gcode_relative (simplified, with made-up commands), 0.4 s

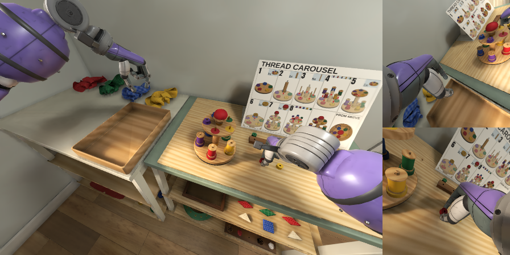R 521 -135 37, 0 0 -100, 99 -11 0, 7, tips 15 30 125, 16 61 125, 6 44 70, -10 40 62. L 535 344 231, 0 -1 -100, -86 51 0, 18, tips 15 -24 124, 15 -70 125, 6 -43 74, -10 -40 66. Base. Head 20 43. Camera 191 27 436, 69 24 -68, 33 -94 0

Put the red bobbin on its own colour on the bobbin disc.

T1 G91 G1 X-43.0 Y36.9 Z45.3 A0.2 B0.2 C-18.0 S0.0
T1 M100 (middle) 0.1 0.2 -3.6
T1 M100 (ring) 0.0 1.0 -2.7
T2 G91 G1 X0.0 Y0.0 Z0.0 A0.0 B0.0 C0.0 S17.1
